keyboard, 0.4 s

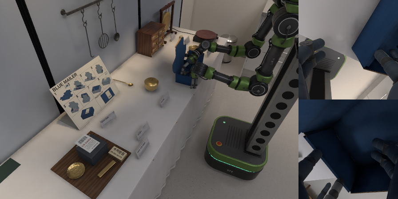R 296 934 1337, -29 94 -18, 75 34 56, 85, tips 0 -55 144, 12 48 147, -12 48 147. L 319 931 1220, -2 96 28, -3 -28 96, 85, tips 0 55 144, 12 -47 146, -12 -47 146. Base. Camera 1006, 1 67 74, 100 -1 0

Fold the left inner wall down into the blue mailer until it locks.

R> a1 r24 w1 x29 thumb 0 -17 -6 index 0 -13 -12 middle 0 -12 -12 L> a1 r1 x17 thumb 0 -5 0
